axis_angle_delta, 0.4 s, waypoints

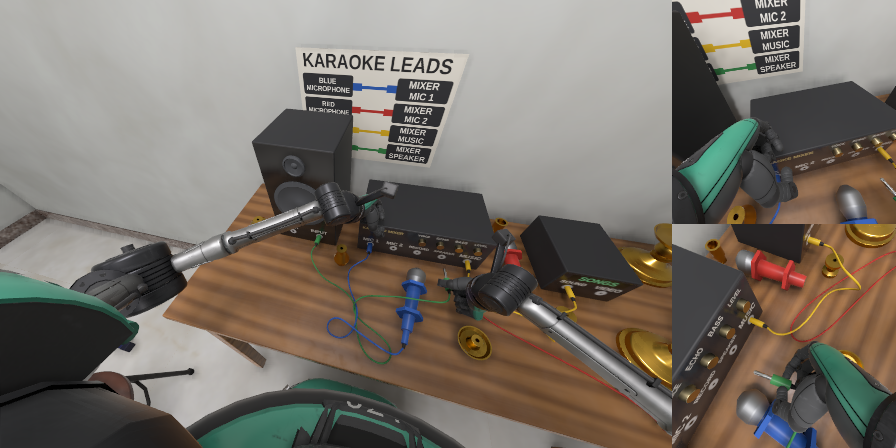R 419 -177 63, 38 56 -74, 10 -82 -57, 3, tips 18 33 107, 18 58 108, 7 45 63, -10 43 56, -22 42 51. L 509 -1 152, 5 -52 -85, -100 -9 0, 15, tips 17 -26 106, 17 -68 108, 7 -44 74, -10 -41 66, -22 -39 59. Base. Head 14 45. Camera 102 19 594, 65 17 -74, 24 -97 -1

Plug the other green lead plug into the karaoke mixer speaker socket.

right position: 0.8 -0.5 -2.1; rotation: 0.40 0.04 -0.92 7.7; gripper: 0.0; thumb: 0.0 0.3 -0.2; index: 0.1 -0.6 -0.3; middle: 0.0 0.0 0.1; ring: 0.0 0.0 0.0; little: 0.1 -0.1 0.1
left position: 0.0 0.0 0.0; thumb: 0.0 -0.1 0.0; index: 0.0 0.0 0.0; middle: 0.0 0.0 0.0; ring: 0.0 0.0 0.0; little: 0.0 0.0 0.0
